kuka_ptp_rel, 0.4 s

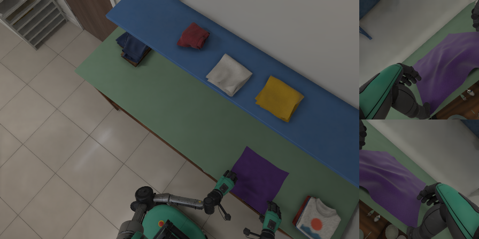R joints 23 48 -19 118 21 -52 33, 583 -231 23, 37 5 -93, 92 12 38, 66, tips 16 4 123, 21 85 125, 4 85 126, -12 84 121, -28 87 109. L joints 47 22 -53 109 -4 -71 52, 584 2 25, 38 -6 -92, -91 14 -38, 57, tips 17 -12 121, 21 -84 125, 4 -85 125, -13 -85 122, -28 -87 109. Torso joints 168. Base. Camera 437 227 1219, 21 17 -96, 60 -80 0

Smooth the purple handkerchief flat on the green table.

R: PTP_REL {A1 -0.24, A2 0.16, A3 0.15, A4 0.26, A5 0.02, A6 -0.04, A7 0.10}
R: GRIP(59.8)
R: SET_thumb({thumb_x 0.1, thumb_y 1.0, thumb_z 0.9})
L: PTP_REL {A1 0.05, A2 0.03, A3 0.07, A4 0.12, A5 0.12, A6 -0.14, A7 -0.08}
L: GRIP(70.7)
L: SET_thumb({thumb_x -1.6, thumb_y -0.3, thumb_z -0.9})
